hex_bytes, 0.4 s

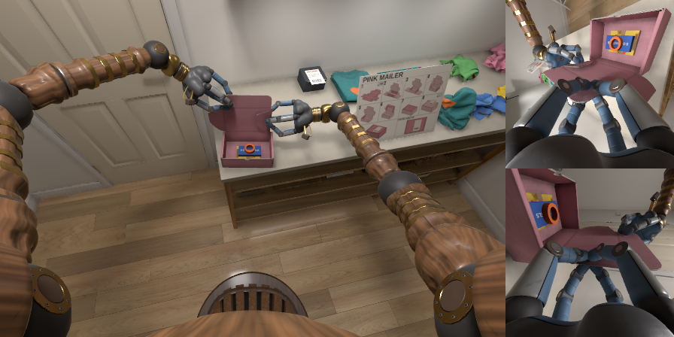R 63 710 677, -98 17 2, -11 -69 71, 8, tips 0 -16 172, 12 -5 170, -1 12 169, -12 1 170. L -95 620 678, 74 67 -3, -48 50 -72, 6, tips 0 13 179, 12 2 179, -2 -12 178, -14 0 179. Base. Head 0 58. Camera 1679, 0 85 53, 100 0 0

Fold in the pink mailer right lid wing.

800800800800800800FFF8008008008008008008008008008008008008037FE802800800800E4780087E7FA8927F87F880477D80477E7FD7FD800800800800800
